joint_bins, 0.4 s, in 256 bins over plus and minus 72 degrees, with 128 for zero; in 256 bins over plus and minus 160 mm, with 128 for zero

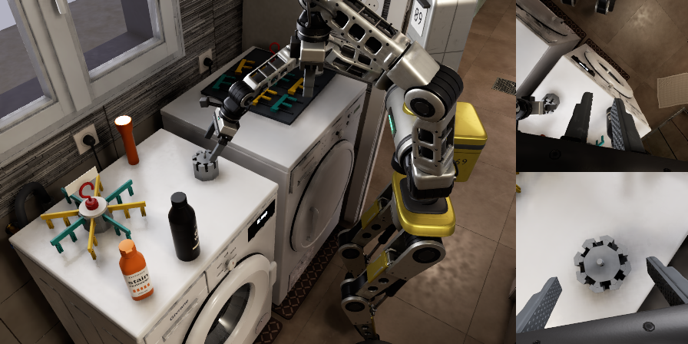R joints 112 7 -126 63 -72 48 36, 642 -28 1032, 47 15 -87, 29 -96 0, 103. L joints 167 14 -143 61 159 -115 26, 363 178 1396, 0 0 -100, 0 100 0, 24. Torso joints 430. Base. Camera 401 1005 1915, 6 -72 -69, -100 -9 0

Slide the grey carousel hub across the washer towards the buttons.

127 127 128 127 127 128 129 239 128 128 128 128 128 128 128 55 128 128 128 128
